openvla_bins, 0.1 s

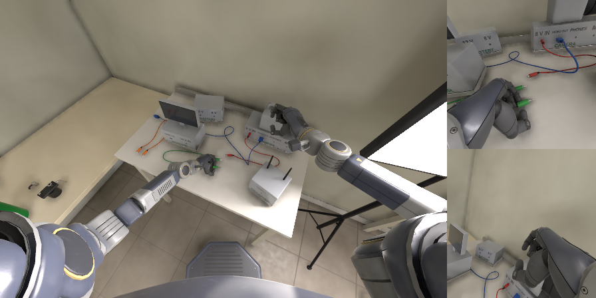R 171 -98 629, -50 -2 87, 0 -100 -2, 12, tips 17 28 107, 17 66 108, 6 43 74, -10 40 65, -21 39 59. L -43 99 875, 48 54 68, -15 82 -55, 10, tips 18 -29 106, 18 -65 107, 6 -43 74, -10 -40 66, -21 -39 59. Base. Head 0 56. Camera 778, 0 -56 -83

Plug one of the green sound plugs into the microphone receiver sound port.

128 128 128 128 128 128 31 128 128 128 128 128 128 128 128 128 128 128 128 128 128 128 128 128 128 128 128 128 12 129 126 127 128 130 127 128 128 128 128 128 128 128 128 128 128 128 128 128 128
